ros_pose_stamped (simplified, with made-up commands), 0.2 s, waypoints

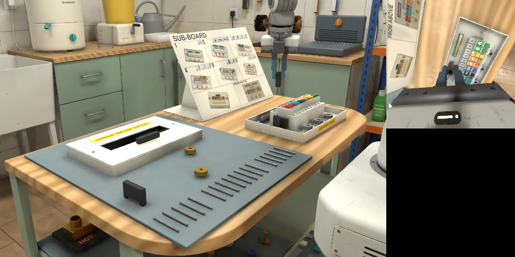R 533 -365 144, 2 -8 -100, -93 -36 1, 16. Base. Camera -10 674 373, 62 -71 -34, -76 -65 -1
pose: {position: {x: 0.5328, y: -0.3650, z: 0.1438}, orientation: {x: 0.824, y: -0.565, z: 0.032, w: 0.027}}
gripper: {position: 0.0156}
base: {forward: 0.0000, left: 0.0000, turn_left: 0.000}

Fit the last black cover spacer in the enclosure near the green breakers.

pose: {position: {x: 0.5002, y: -0.4118, z: 0.1443}, orientation: {x: 0.781, y: -0.623, z: 0.033, w: 0.033}}
gripper: {position: 0.0000}
base: {forward: 0.0000, left: 0.0000, turn_left: 0.001}
